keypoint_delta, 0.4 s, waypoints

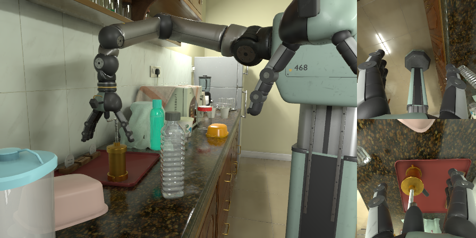R -227 192 836, 0 100 -1, -99 0 14, 126, tips 0 -75 145, 23 74 147, 0 74 147, -23 74 147. L 175 39 344, 0 100 0, -79 0 61, 126, tips 0 76 145, 23 -74 147, 0 -74 147, -23 -74 147. Base. Camera 1191, 0 16 99, 100 -1 0

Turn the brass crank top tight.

R501477503499499525505501477t500500500i500500500m500500500r500500500 L498501500 B500500500
